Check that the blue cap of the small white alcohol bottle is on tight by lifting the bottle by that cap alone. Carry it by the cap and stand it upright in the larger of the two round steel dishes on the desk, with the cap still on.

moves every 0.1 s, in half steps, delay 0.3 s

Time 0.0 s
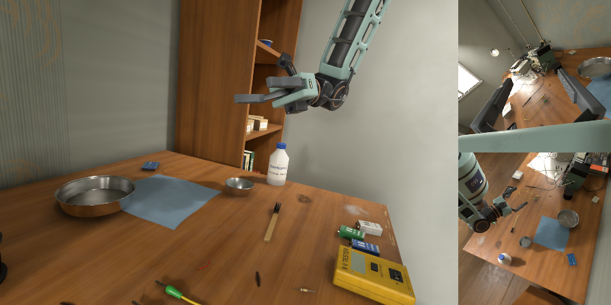C515 R508500363421507439446538575080e579407377

hold
R504500505501502498500
R509504513500506496500
R518508528502516489500
R525514542502524485500
R531516552506532480500
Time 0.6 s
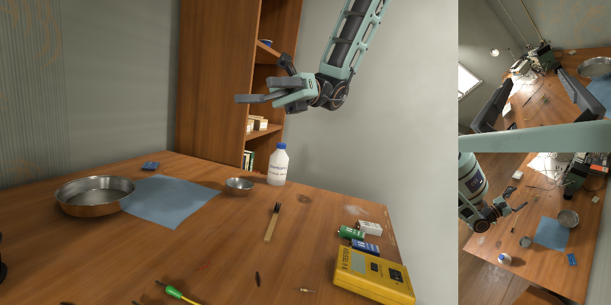C515 R508500364421507439446538575080e579407377

R531520555505534477500
R530518554505536477500
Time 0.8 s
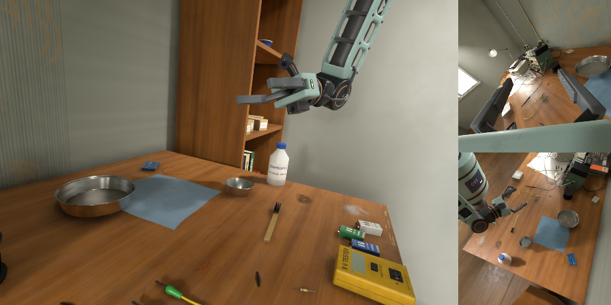C515 R510501367418511444451539578080e581405377

R529520551505536477500
R527518550505536477500
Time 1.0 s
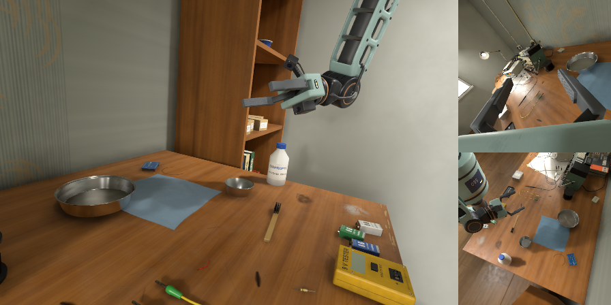C515 R513502371414517452462541583080e583402376

R528520549506536475500
R528518549506536475500
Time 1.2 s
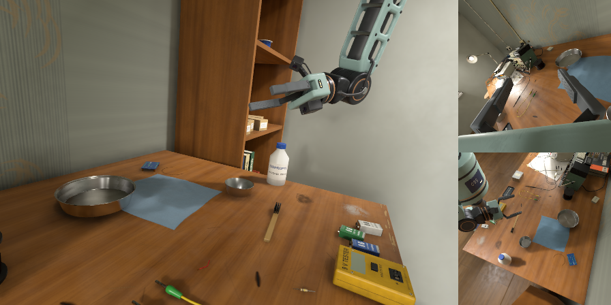C515 R515504376410524462475542587080e585399375

R529518547504536474500
R528518546503536476500
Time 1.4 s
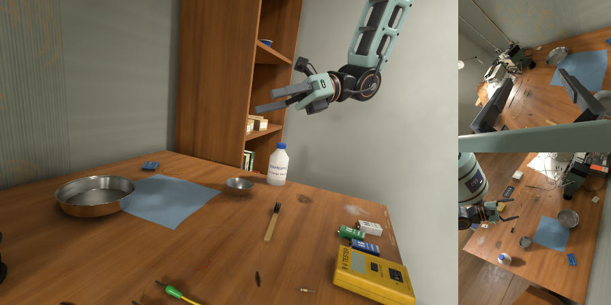C515 R517505380409529470484542589080e586398375

R528518546505536477500
R528520546506536475500
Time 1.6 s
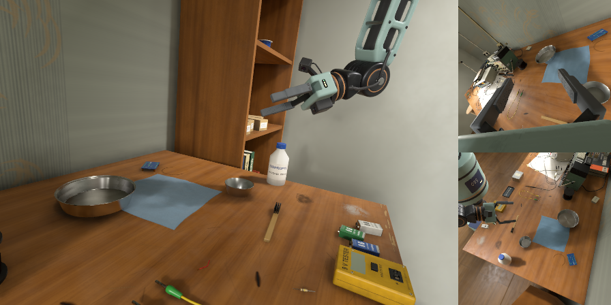C515 R520508385409538484501540591080e587393372

R529518547506538475500
R529518544506538475500
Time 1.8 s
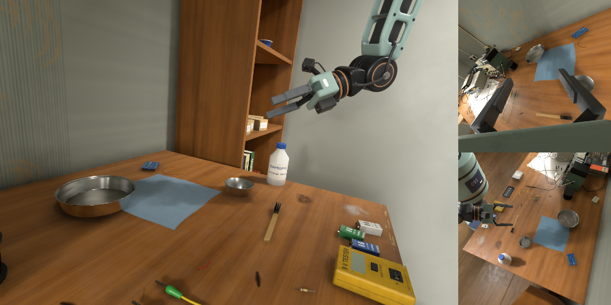C515 R522509389410543492511540591080e587392371

R531520545505536477500
R532520546505536477500
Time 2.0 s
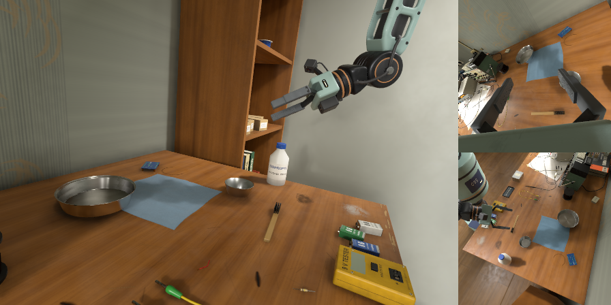C515 R525511393413549503524537590080e587389370

R534520547504536474500
R532520546504536474500
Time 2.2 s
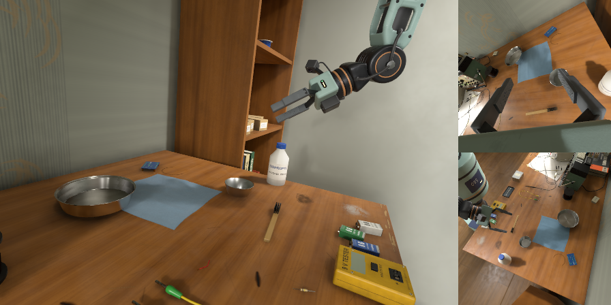C515 R528513398420557516540532586080e584386366

R531520548506536475500
R532522551505538477500
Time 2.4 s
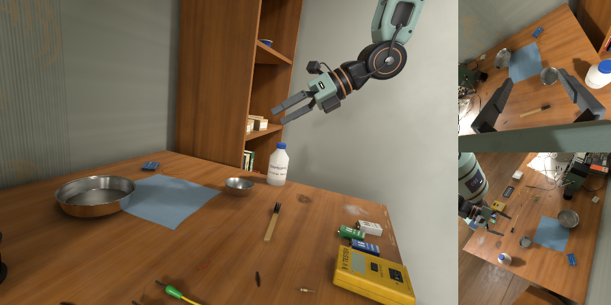C515 R531515402426562525551528581080e582385365

R533524552506538475500
R532528551506538475500e429516470
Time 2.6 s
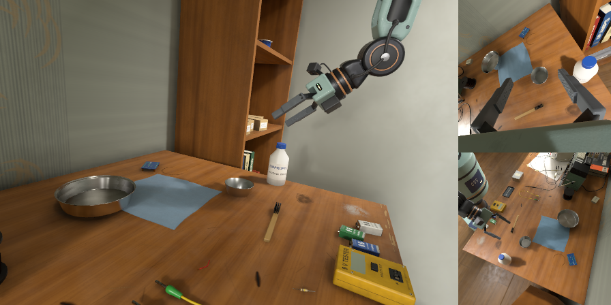C515 R533516405432566532559523577080e580385363

R532532554506536475500e413530466
R527534555504532479500e409540468
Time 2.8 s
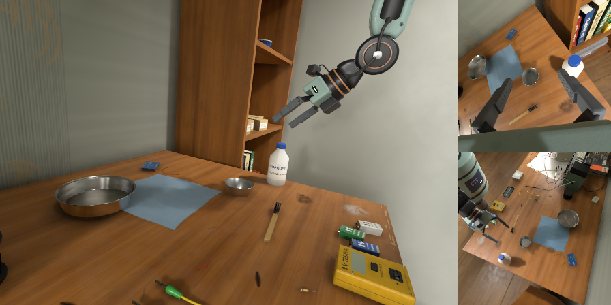C515 R537519411444571542572516568080e574385360

R520536555503524483500e416550475
R509534546502516489500e436550486
